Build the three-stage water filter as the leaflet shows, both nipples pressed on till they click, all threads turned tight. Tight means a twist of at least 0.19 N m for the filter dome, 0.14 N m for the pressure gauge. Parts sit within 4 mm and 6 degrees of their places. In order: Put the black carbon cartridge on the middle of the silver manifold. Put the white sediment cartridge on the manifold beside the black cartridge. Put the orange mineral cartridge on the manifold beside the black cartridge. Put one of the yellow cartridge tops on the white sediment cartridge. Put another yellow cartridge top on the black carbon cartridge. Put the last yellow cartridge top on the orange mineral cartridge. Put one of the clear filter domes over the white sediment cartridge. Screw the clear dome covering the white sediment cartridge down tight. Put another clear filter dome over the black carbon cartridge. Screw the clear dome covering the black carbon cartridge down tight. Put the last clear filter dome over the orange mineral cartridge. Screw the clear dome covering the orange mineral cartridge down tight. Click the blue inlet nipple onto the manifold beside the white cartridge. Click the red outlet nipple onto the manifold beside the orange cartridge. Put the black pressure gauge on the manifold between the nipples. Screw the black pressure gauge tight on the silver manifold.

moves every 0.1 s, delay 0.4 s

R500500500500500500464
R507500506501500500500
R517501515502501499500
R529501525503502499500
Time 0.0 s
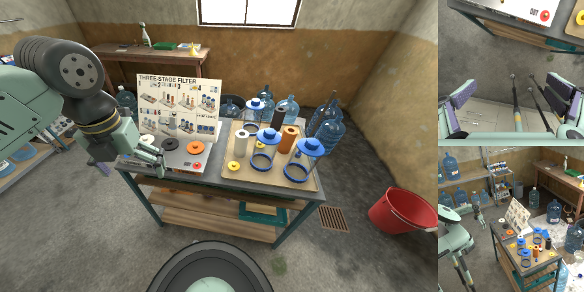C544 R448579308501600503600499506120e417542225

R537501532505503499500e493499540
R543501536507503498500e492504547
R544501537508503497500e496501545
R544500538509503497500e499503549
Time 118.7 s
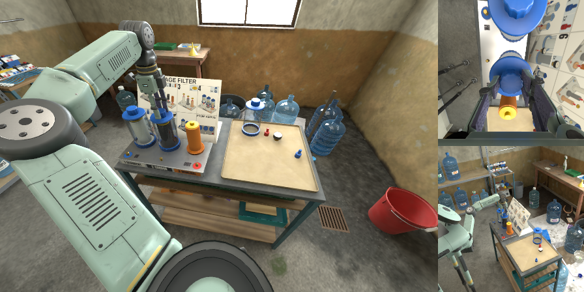C544 R442583385500600500522500598040e431540297

R500501500500556500500
R500501500500556500500
R500501500500557500500
R500501500500555501500
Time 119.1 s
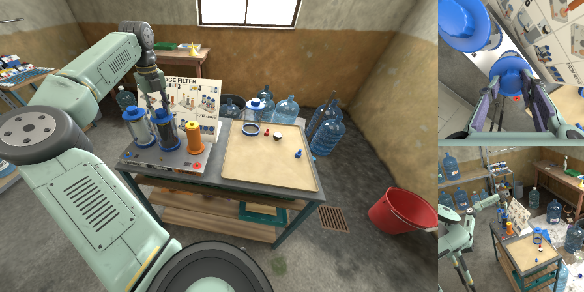C544 R442583385500600500584500554040e430544297

R500501500500555501500
R500501500500555501500
R500501500500555501500
R500501500500557501500
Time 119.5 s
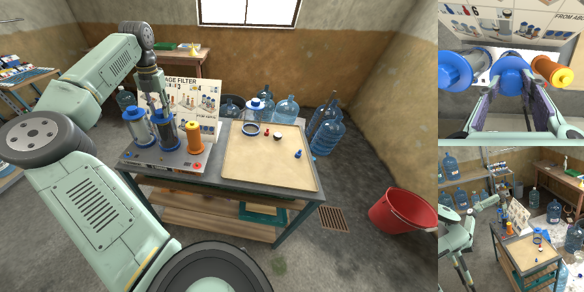C544 R442584385500600500599500488040e429547298

R500501500500555501500
R500501500501555501500e500497500
R500501500501555500500
R500501500501557500500
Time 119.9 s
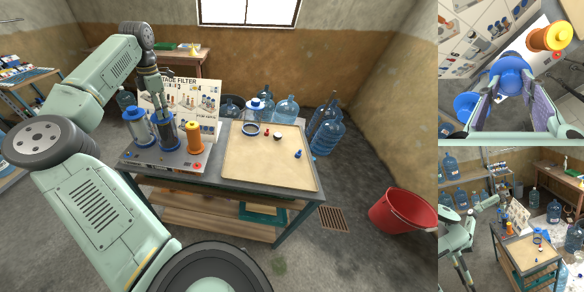C544 R442584385500600500554500416040e429549299

R500500500501556500500
R500500500501556500500
R500500501501555500500e499501499
R500500501501555500500e500493497
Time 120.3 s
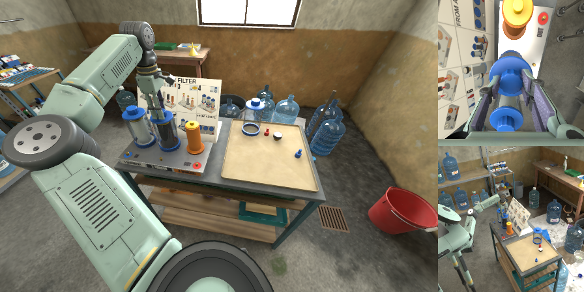C544 R442584385500600500480500402040e429549299

R499500501501554500500
R499500501501545500500
R500500500500535500500
R500500501500521500500
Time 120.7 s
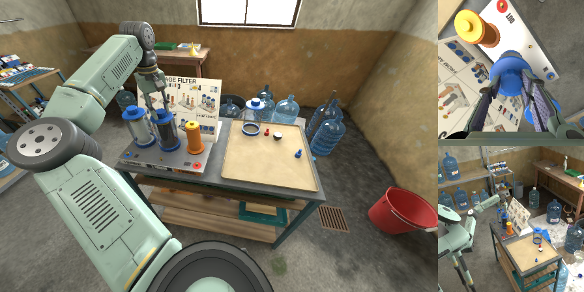C544 R442584384500600500422500437040e428551300

hold
hold
hold
R500501500501503500525
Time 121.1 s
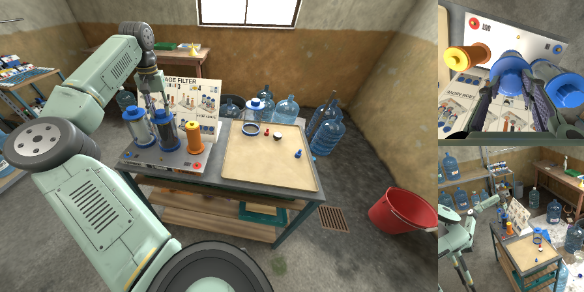C544 R442584385500600500400500497041e428550299

hold
R500501500500502500500
R500500500
hold
hold
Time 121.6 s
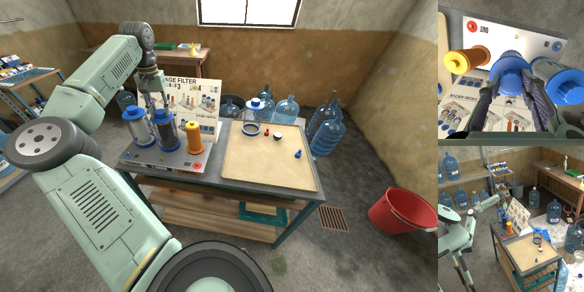C544 R442584385500600500400500500040e428550299

hold
hold
R500500500500495500500
R500499500500485500500
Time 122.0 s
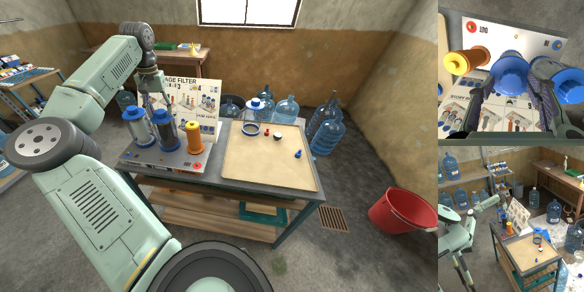C544 R442584385500600500400500501063e428550299

R500499500500471500500
R500498500500458500500
R499498500500450500500
R499498500500448500500
R500498500500447500500
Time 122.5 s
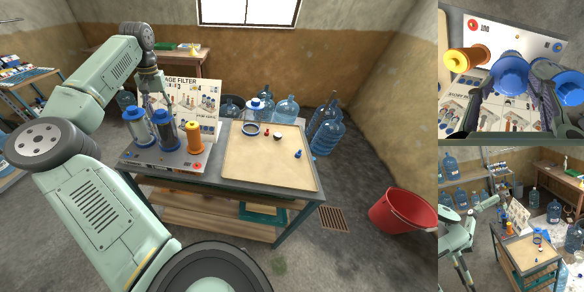C544 R442584385500600500400500493066e428550299

R500498500500448500500
R500498500500446500500
R500498500500446500500
R500498500500448500500
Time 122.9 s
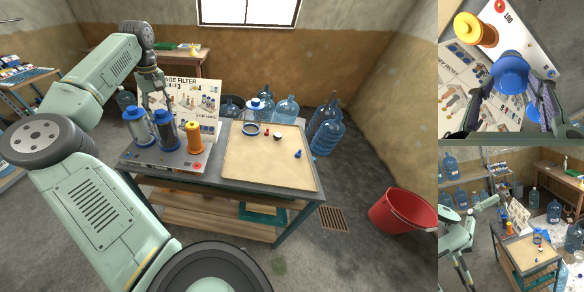C544 R442583385500600500419500441065e429548299

R500498500501447500500
R500498500501446500500e503489496
R500498500500448500500
R500497500500452499500
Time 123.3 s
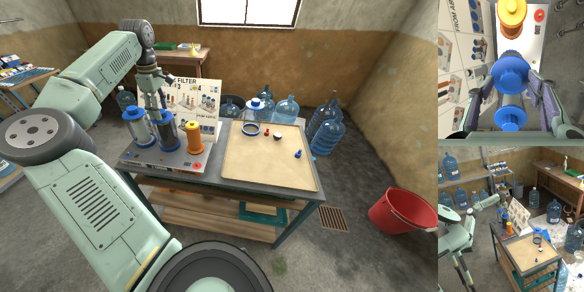C544 R442582385500600500490500400065e430545298

R500498500500463499500
R499499500500476500500
R500500500
R501500500500497500500
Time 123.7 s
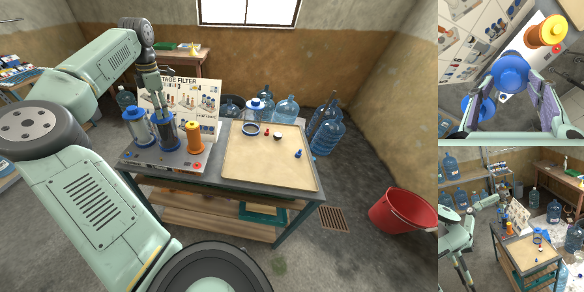C544 R442581385499600500560500420065e431541297

hold
hold
R507489502502499500500
R517478504505498499500
